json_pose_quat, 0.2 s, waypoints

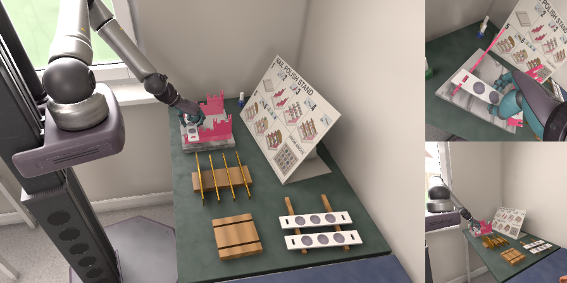R 409 174 816, 0 1 -100, 97 -24 0, 35, tips 15 22 124, 24 72 125, 6 72 125, -10 43 56, -22 42 51. Base. Camera 156 -725 1544, 27 70 -67, 93 -38 -3
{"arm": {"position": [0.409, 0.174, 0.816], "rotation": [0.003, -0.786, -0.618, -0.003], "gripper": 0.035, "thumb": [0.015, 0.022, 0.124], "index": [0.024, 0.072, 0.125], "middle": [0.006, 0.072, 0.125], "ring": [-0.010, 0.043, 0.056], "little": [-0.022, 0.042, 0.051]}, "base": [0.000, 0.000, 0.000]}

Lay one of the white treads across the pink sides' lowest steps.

{"arm": {"position": [0.409, 0.174, 0.817], "gripper": 0.038, "thumb": [0.014, 0.020, 0.124], "index": [0.023, 0.074, 0.125], "middle": [0.006, 0.074, 0.125], "ring": [-0.010, 0.042, 0.057], "little": [-0.021, 0.041, 0.052]}}
